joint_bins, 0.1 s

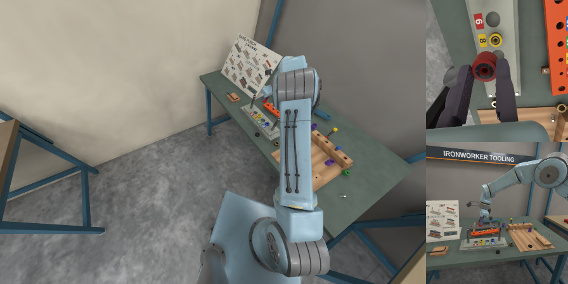R joints -25 52 -29 67 20 70 95, 717 158 172, 15 21 -97, 81 -59 0, 26. Torso joints 581. Camera 5 210 699, 51 20 -84, 36 -93 0

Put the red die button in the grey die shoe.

127 136 128 124 134 121 135 4 128
